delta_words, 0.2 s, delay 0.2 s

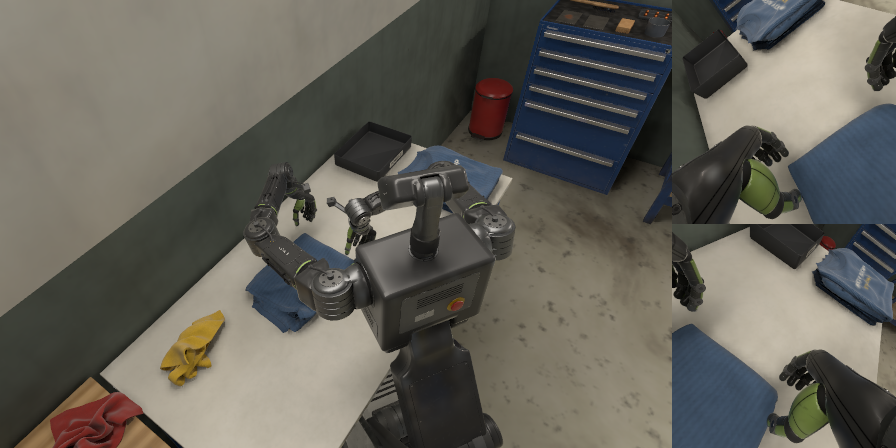R -11 1186 1009, -31 92 -23, 49 37 79, 48, tips 15 15 124, 21 78 125, 4 79 125, -13 79 122, -27 81 110. L -183 1184 1143, -14 92 -37, -64 -37 -68, 48, tips 15 -15 124, 21 -78 125, 4 -79 125, -13 -79 121, -28 -81 109. Base. Camera 1294, -4 73 69, 100 6 0

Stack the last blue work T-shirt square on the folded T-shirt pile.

R left 5 down 39 away 2 tipaway 0 open 1t500500500i500500500m501500500r500499500l500499500 L right 2 down 40 near 1 tipaway 0 open 1t500500500i500500500m500501500r500501500l500500500
